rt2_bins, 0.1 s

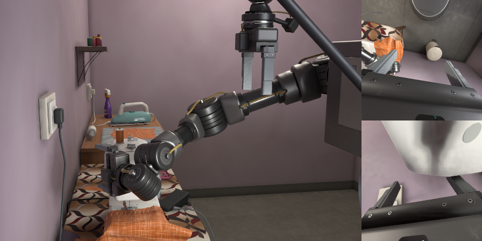R 730 -338 972, 52 -86 -2, -4 0 -100, 108. L 386 -19 1225, 0 0 -100, 0 100 0, 110. Camera 689 804 1293, -16 -97 -16, -99 17 0

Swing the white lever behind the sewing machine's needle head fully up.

0 122 138 128 130 129 142 5 128 128 128 128 128 128 0
